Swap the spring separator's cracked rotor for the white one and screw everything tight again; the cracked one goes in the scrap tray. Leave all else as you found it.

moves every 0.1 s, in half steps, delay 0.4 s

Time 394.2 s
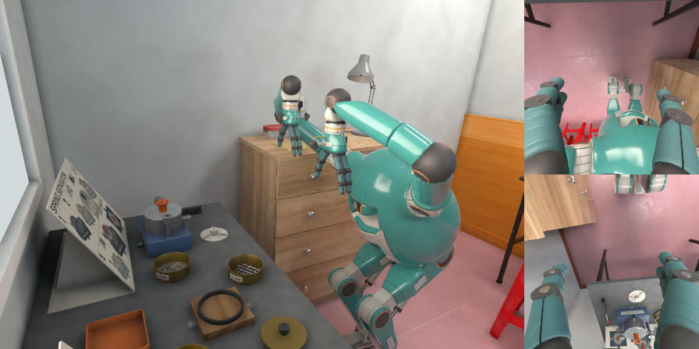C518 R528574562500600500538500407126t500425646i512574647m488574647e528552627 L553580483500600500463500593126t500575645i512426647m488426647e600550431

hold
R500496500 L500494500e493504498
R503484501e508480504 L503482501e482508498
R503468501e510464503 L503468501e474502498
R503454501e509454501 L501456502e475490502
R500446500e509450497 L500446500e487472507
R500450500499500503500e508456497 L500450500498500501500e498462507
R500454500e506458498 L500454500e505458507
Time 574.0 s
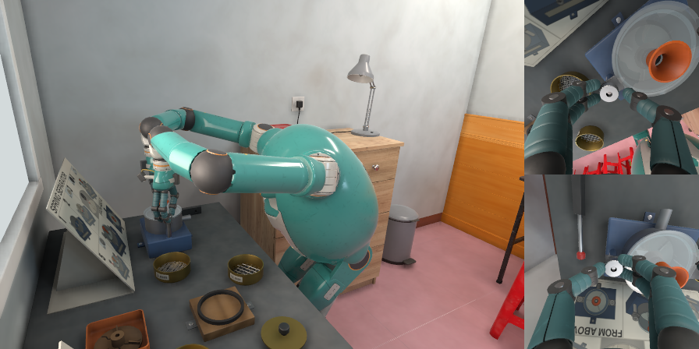C518 R414606509500600500550500413017t500484645i512517646m488518646e424553582 L431607475500600500510500600031t500524645i512476646m488476647e474552414

R497500499500612500500 L497500499500388500500e502482506
R496498499500612500500 L497500499500386500500
R496500501500614500500t500519492i500488496m500485495e504484501 L499500498500386500500
R496500501501614502500 L499500498500388500500
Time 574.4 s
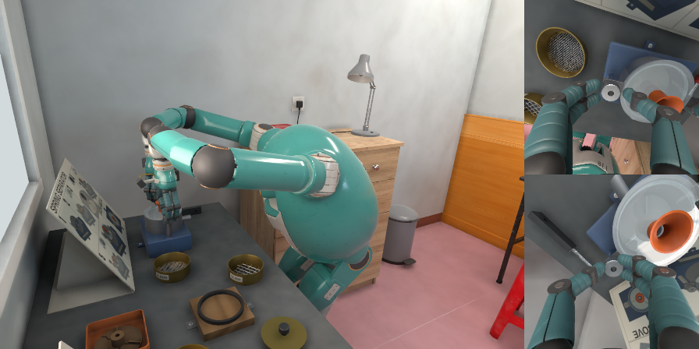C518 R414606508500600500469500405017t500483645i512516645m488518646e425551582 L431606475500600500433500575031t500524645i512476646m488476647e475549414

R496500501501614502500t500517492i500490496m500487495 L500500500500388500500
R496500501500614500500t500516493e504486499 L500500500500388500500e504482505
R496500501500614500500t500515494i500491497m500488496 L500500500500386500500
R497500503500614500500 L501500497500386500500
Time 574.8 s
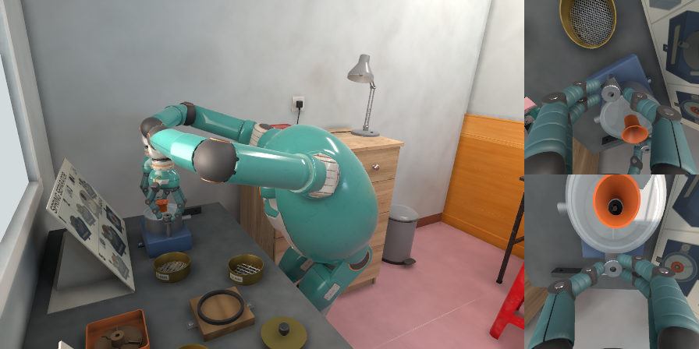C518 R414606508500600500409500458017t500483645i512516646m488518646e426548582 L431606474500600500400500501031t500524645i512476646m488476647e476546415

R497500503502612499500e506482498 L502500499500388500500e506480504
R497500503502612499500 L500500500500388500500
R499500503503606501500 L501498502500394500500
R499500503501568502500 L502500499500432500500
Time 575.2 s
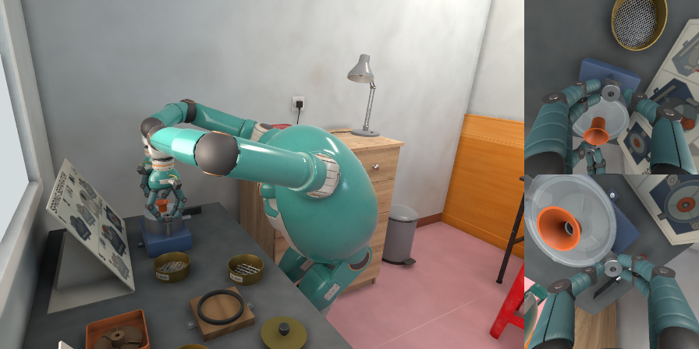C518 R414606507500600499408500539017t500482645i512516646m488518646e426545582 L431606474500600500432500426031t500524645i512476646m488476647e477542415

R499500503500526500500t500514494i500492497m500489496
L500500500
Ri500493497
Rt500511496i500495498m500492497 Lt500496500i500504500m500504500
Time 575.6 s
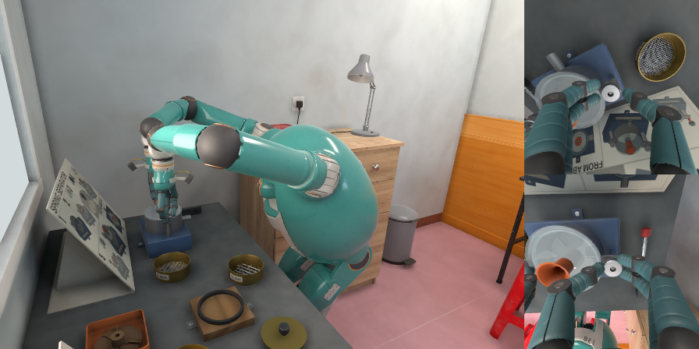C518 R414606507500600500461500592017t500482645i512516646m488518646e427542581 L431606474500600500503500400031t500524645i512476646m488476647e478539416

Rt500504499i500498499m500497499 Lt500495500i500505500m500505500
Rt500499500i500501500m500501500 Lm500505500
Rt500498500i500502500m500502500 Lt500496500i500505500m500505500
R501500502500492500500t500497500i500503500m500503500 L500500500502506499500t500491497i500507498m500507498
R501500502500454500500t500497500i500504500m500504500 L500500500502546499500t500480491i500515494m500515494
